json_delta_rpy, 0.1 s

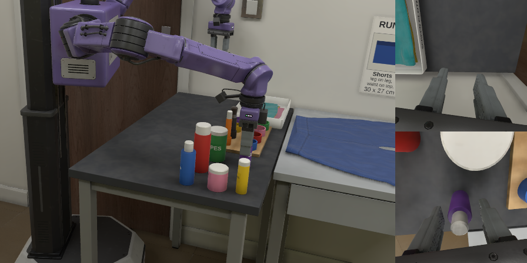R 562 -400 62, 0 0 -100, 23 97 0, 53. L 518 244 212, 0 0 -100, -88 47 0, 40. Base. Camera 367 -1539 517, 5 94 -34, 100 -2 7

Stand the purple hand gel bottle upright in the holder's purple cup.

{}
